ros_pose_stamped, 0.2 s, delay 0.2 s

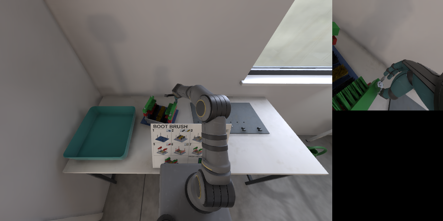R 634 77 143, 2 0 -100, 98 -18 2, 33, tips 9 19 104, 20 64 105, 5 64 105. Base. Head 0 50. Camera 17 158 749, 64 0 -77, 0 -100 0
pose: {position: {x: 0.6336, y: 0.0775, z: 0.1433}, orientation: {x: 0.769, y: 0.639, z: 0.007, w: 0.007}}
gripper: {position: 0.0326}
thumb: {thumb_x: 0.0089, thumb_y: 0.0187, thumb_z: 0.1041}
index: {index_x: 0.0204, index_y: 0.0639, index_z: 0.1055}
middle: {middle_x: 0.0050, middle_y: 0.0640, middle_z: 0.1048}
base: {forward: 0.0000, left: 0.0000, turn_left: 0.000}
head: {pan: 0.000, tilt: 0.871}

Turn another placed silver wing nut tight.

pose: {position: {x: 0.6528, y: 0.0995, z: 0.1430}, orientation: {x: 0.736, y: 0.677, z: 0.005, w: 0.008}}
gripper: {position: 0.0405}
thumb: {thumb_x: 0.0120, thumb_y: 0.0113, thumb_z: 0.1043}
index: {index_x: 0.0204, index_y: 0.0639, index_z: 0.1054}
middle: {middle_x: 0.0049, middle_y: 0.0649, middle_z: 0.1048}
base: {forward: -0.0001, left: 0.0001, turn_left: 0.000}
